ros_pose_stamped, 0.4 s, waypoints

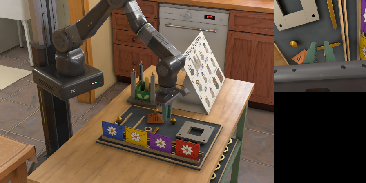R 683 58 103, -1 1 -100, 21 -98 -1, 17. Base. Camera 1669 -990 958, -66 59 -46, 67 74 -1
pose: {position: {x: 0.6828, y: 0.0585, z: 0.1030}, orientation: {x: -0.994, y: -0.105, z: 0.005, w: 0.003}}
gripper: {position: 0.0173}
base: {forward: 0.0000, left: 0.0000, turn_left: 0.000}

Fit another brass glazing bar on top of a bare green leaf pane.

pose: {position: {x: 0.7426, y: 0.0299, z: 0.0638}, orientation: {x: -0.977, y: -0.215, z: 0.001, w: -0.001}}
base: {forward: -0.0001, left: 0.0002, turn_left: 0.000}
